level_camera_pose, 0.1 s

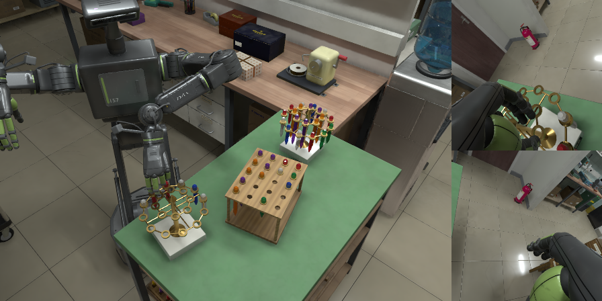R -595 654 776, 0 100 1, 25 1 -97, 96, tips 15 -12 123, 21 106 124, 4 106 125, -13 107 122, -28 104 102. L -221 837 736, 0 100 0, -16 0 99, 23, tips 15 -28 125, 24 -66 125, 7 -66 126, -10 -41 66, -21 -39 59. Base. Camera 1067, 0 68 73, 100 0 0
R351663444500600501525501403096t500500500i500500500m500500500r500500500l500500500 L445709434500600500484500599023t500500500i500500500m500500500r500500500l500500500 B500500500

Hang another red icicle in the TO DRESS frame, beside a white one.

L457709439500600500482500598023r500499499
